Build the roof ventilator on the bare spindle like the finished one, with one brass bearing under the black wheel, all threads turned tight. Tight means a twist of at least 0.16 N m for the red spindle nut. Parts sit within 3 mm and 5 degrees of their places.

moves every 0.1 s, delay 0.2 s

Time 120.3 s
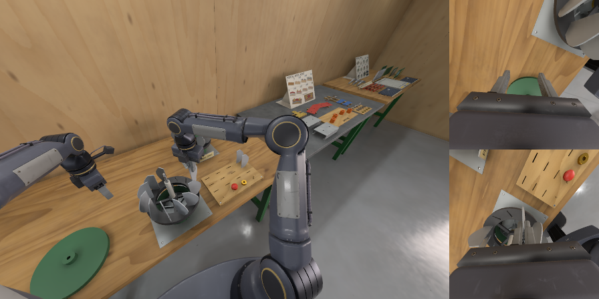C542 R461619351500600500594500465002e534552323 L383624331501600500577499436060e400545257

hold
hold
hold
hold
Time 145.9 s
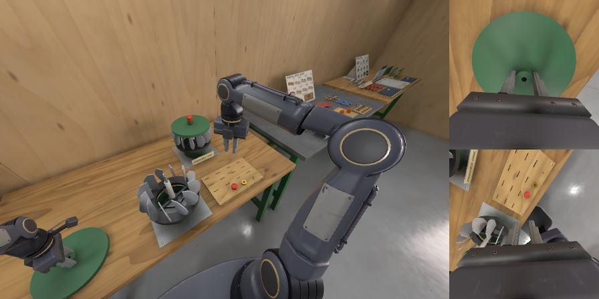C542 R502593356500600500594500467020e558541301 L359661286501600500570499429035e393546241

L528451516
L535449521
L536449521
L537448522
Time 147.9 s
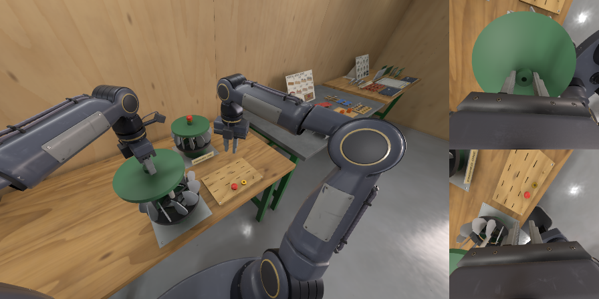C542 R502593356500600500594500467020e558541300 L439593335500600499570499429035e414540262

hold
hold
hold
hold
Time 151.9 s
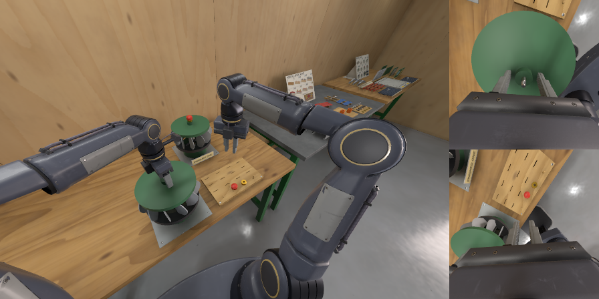C542 R502593356500600500594500467020e558541301 L441614336501600500570500428056e412542264

hold
R505511502503502499519 L491494490
R511524506506503498500 L479489481
R518538510509505497500 L464486474500499500500
R522548514511506496500 L451488473500498500500
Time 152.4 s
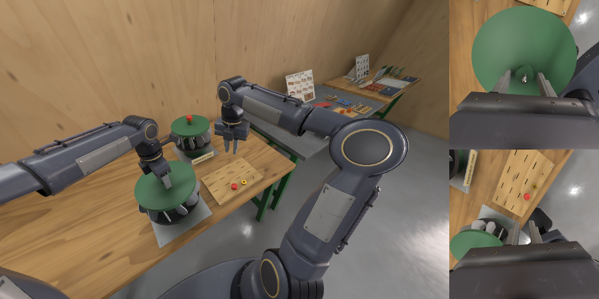C542 R504598357501600503594500465024e559540299 L437612333500600500570500428056e410541259

R524553515511507495500 L443494479500497500500
R525554516511507495500e505504506 L439501487500497500500
R525556515511507495500 L437510496500497500500
R523556514511506495500 L439518503500496500500
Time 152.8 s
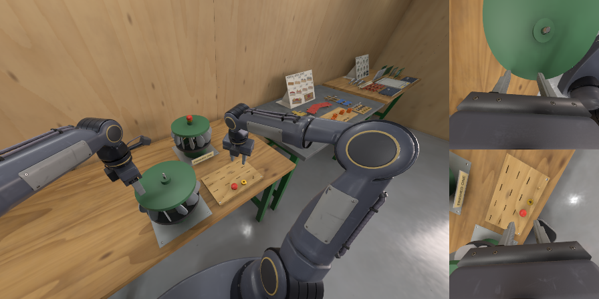C542 R514619364509598518590499456039e561541299 L415609325501600500572500431056e406539247

R518557511509505496500 L442525509500496501500
R512556507506504497500 L447528514500496501500
R507547503503502498500 L458525513500497501500
R503533500 L470519510
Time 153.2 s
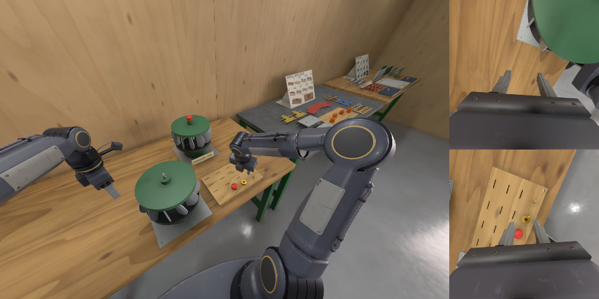C542 R522643368517594528586500449039e560545307 L391618328501600500576499435056e401543252

R501516499501500500500 L486509504
L496503501
R500500499
hold
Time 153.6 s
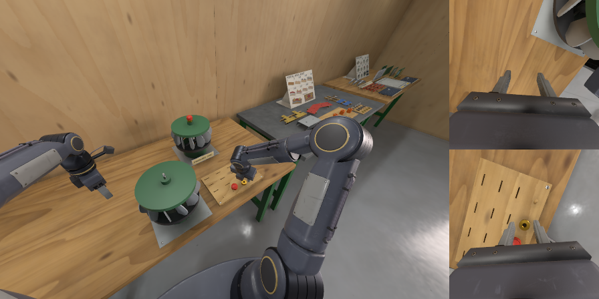C542 R523653369518594529586500449039e558547312 L383624331500600500577500436056e398546256

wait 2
R500499500
L501498500
hold
L501499499
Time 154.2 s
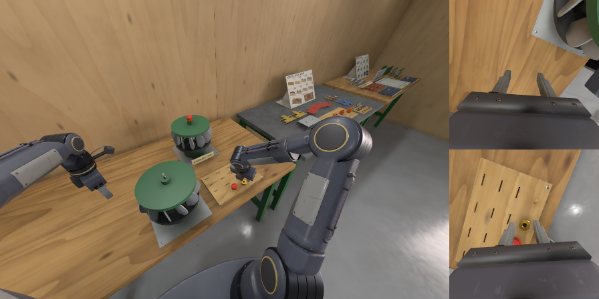C542 R522653369518594529586500449039e558548312 L383624331500600500577500436056e398546256

hold
hold
R501507499
R501515499
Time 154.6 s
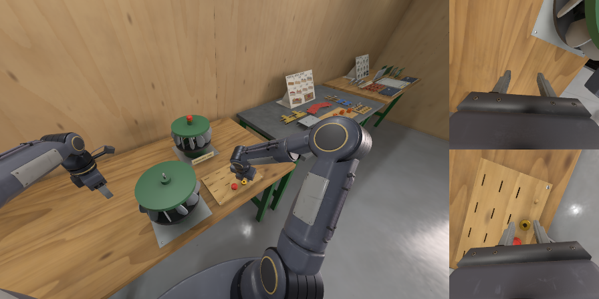C542 R522652369518594529586500449039e558547312 L383624331500600500577500436056e398546256

R501519499e499510513
R500516499e500509512
R501510499
R501503499
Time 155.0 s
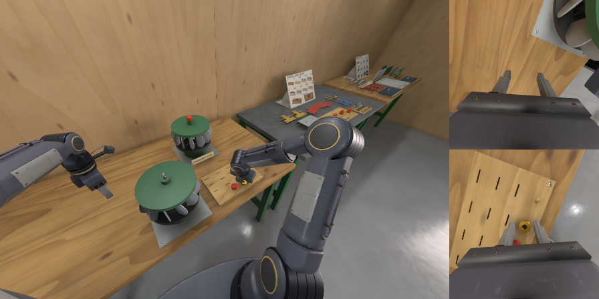C542 R523659369518594529586500449039e558550316 L383624331500600500577500436056e398546256

hold
R500499499500500500461
hold
hold
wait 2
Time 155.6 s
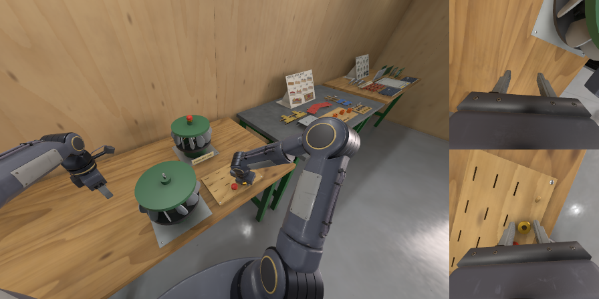C542 R523660369518594529586500449039e558551317 L383624331500600500577500436056e398546256

hold
hold
hold
R498485498501499500500
R494469497501498500500
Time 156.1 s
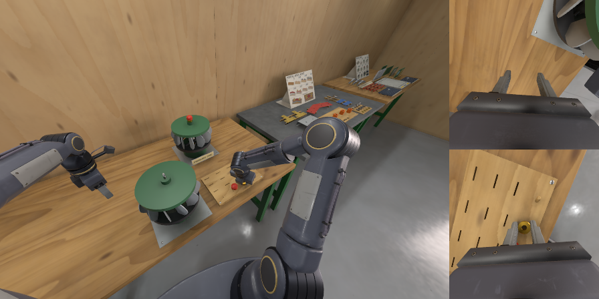C542 R523660369518594529586500449027e558551317 L383624331500600500577500436056e398546256

R482454492500493500500
R469448487500488500500
R461445484500486500500
R459447484500486500500
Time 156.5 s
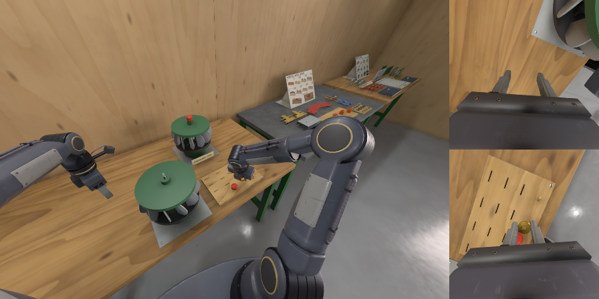C542 R515644366515594531590500457027e558545308 L383624331500600500577500436056e398546256

R456449483499486500500
R452452481500485500500e493497497
R448459479500485500500
R445464478500485500500
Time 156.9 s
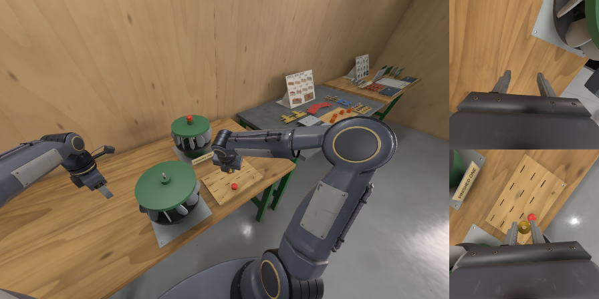C542 R500625360509594533596500474027e557541302 L383624331500600500577500436056e398546256

R443469477500485500500
R441473476500485500500
R439474475500485500500
R441476476500486500500e463507518
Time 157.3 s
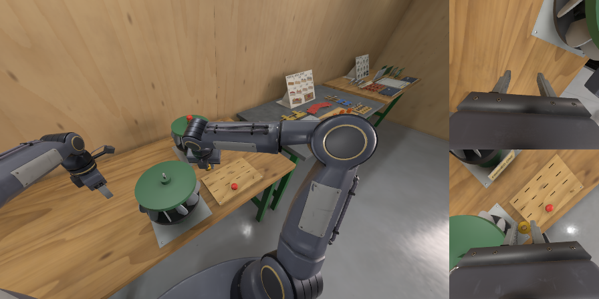C542 R473609350501594534600499498027e547542307 L383624331500600500577500436056e398546256

R440476475500486501500e459509516
R444478477500487501500e458509511
R457488482500490501500e466507506
R473498488501493500500e477505504
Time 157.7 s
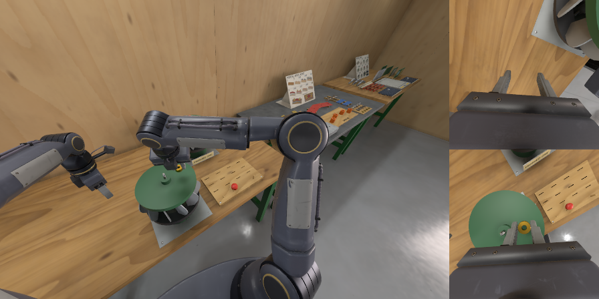C542 R449600340494594533598499518027e530545313 L383624331500600500577500436056e398546256

R488503494
R497501497500499501500
hold
hold
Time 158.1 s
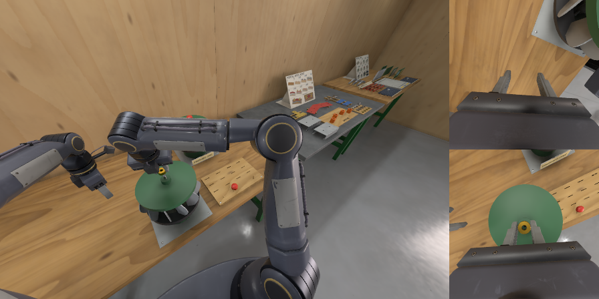C542 R441600337492594534597499524027e524546314 L383624331500600500577500436056e398546256

hold
hold
R502499500
hold
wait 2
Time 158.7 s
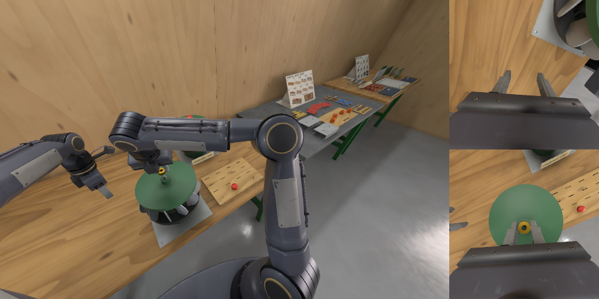C542 R441600337492594533597500524027e524546314 L383624331500600500577500436056e398546256

R502501499
R502503499
R502504500
R502504500
R502505499
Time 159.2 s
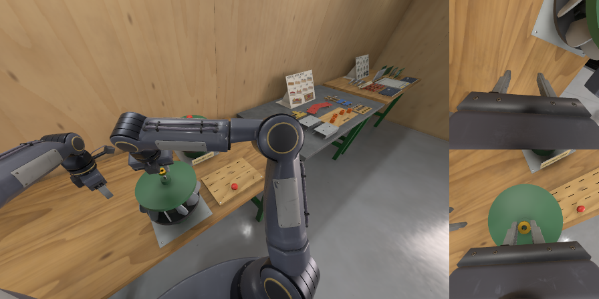C542 R441601337492594533597500524027e524546314 L383624331500600500577500436056e398546256

R501505499
R501505499
R501505499
R501505499
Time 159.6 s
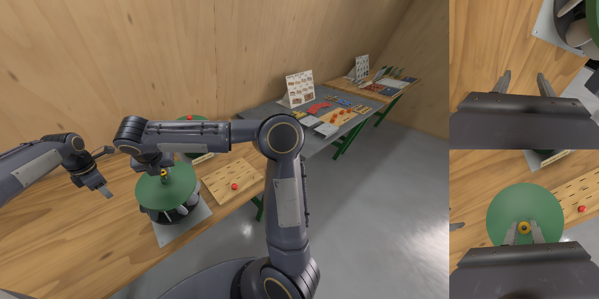C542 R441603338492594533597500524027e525546315 L383624331500600500577500436056e398546256

R501505499500499500500
R501506499
R501506499
R502505499
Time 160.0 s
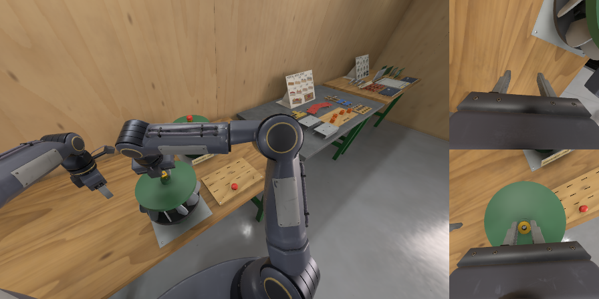C542 R441605338492594533597500525027e525547315 L383624331500600500577500436056e398546256

R502505499
hold
R502502499
hold
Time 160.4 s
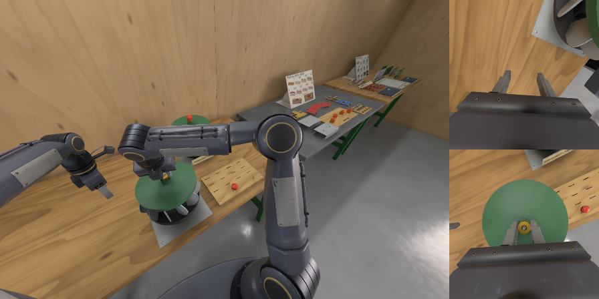C542 R441608338491594533597500525027e525547316 L383624331500600500577500436056e398546256

hold
R502500499500500500512
hold
hold
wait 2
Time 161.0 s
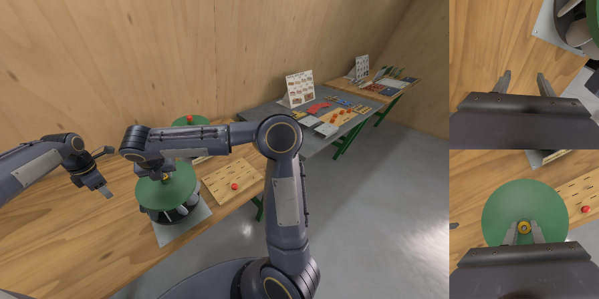C542 R442608337492594533597500525039e525547316 L383624331500600500577500436056e398546256

hold
R501486499
R503474500500498500500
R518476506498485499500
R536487512496471498500e545500505
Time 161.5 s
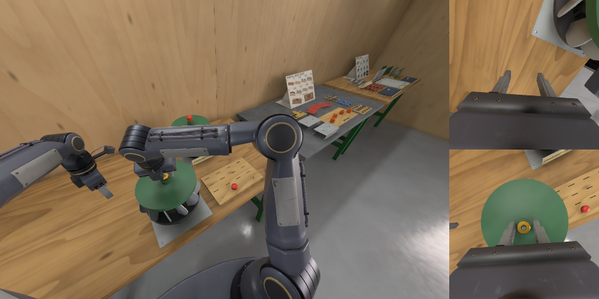C542 R442605337492594533597500525038e525546314 L383624331500600500577500436056e398546256

R549501517495461497500
R555511519494455496506
R555519518495453494500
R554523517496452494500e544516508
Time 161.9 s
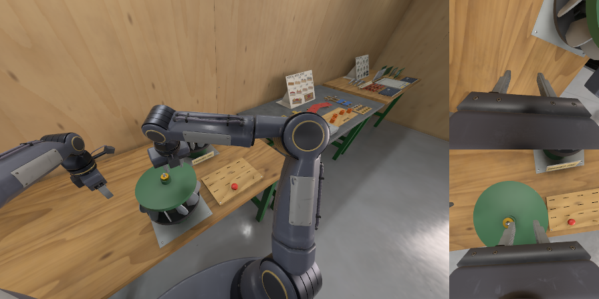C542 R456601343483596522577499563039e546547315 L383624331500600500577500436056e398546256

R553530516497452493500e537522513
R550535516498452493500
R547541515499451492500
R543543514501453492500
